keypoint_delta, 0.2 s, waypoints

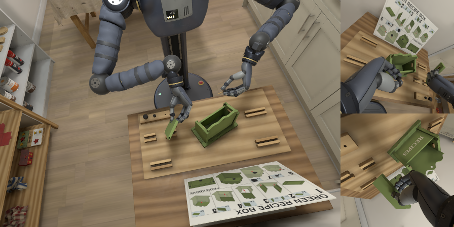R -66 699 295, -41 33 -85, 79 60 -15, 3, tips 18 38 123, 22 58 125, 4 54 125, -13 50 122, -28 52 109. L 152 684 411, -87 44 -24, -43 -42 80, 6, tips 15 -35 124, 21 -57 126, 4 -55 125, -12 -50 121, -28 -52 109. Camera 1685, -11 90 42, 99 12 0

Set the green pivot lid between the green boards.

R505517539538461475526461480t498539477i498476488m501487493r501495497l500500500 L546528507494459466490458479t502485495i499511496m500504498l500499500
